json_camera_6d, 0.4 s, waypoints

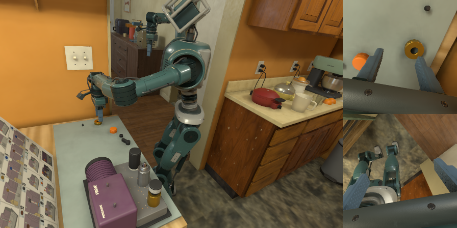R -147 -413 1266, -13 87 47, -2 -48 88, 110. L -380 12 999, -13 87 47, -50 -47 73, 55. Base. Camera 604, 13 -87 -47
{"right": {"position": [-0.147, -0.413, 1.266], "rotation": [-0.991, -0.111, -0.078, -0.015, -0.480, 0.877], "gripper": 0.110}, "left": {"position": [-0.380, 0.012, 0.999], "rotation": [-0.856, 0.145, -0.497, -0.502, -0.469, 0.727], "gripper": 0.055}, "base": [0.000, 0.000, 0.000]}

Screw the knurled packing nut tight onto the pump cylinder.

{"right": {"position": [-0.147, -0.413, 1.265], "rotation": [-0.991, -0.110, -0.078, -0.015, -0.480, 0.877], "gripper": 0.110}, "left": {"position": [-0.398, 0.007, 1.024], "rotation": [-0.856, 0.142, -0.498, -0.500, -0.473, 0.725], "gripper": 0.055}, "base": [0.000, 0.000, 0.000]}
